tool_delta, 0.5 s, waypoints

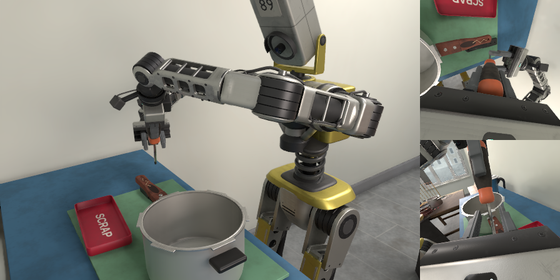R -173 357 934, 22 14 -96, -97 0 -23, 39. L -162 289 883, -13 82 55, -19 -57 80, 35. Base. Camera 611, -1 35 94, 100 3 0

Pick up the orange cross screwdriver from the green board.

R500500500500500500501 L499488491500500500490 B500500500
